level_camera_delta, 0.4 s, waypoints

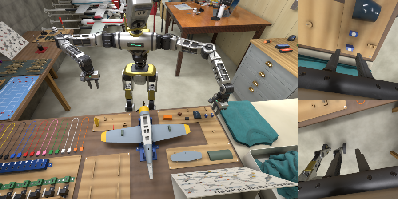R -385 674 764, 0 100 0, -100 0 -10, 36. L 460 785 636, 0 100 0, -10 0 99, 41. Base. Camera 851, 0 72 69, 100 0 0

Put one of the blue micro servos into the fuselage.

R500500500 L497534503500500500500 B500500500
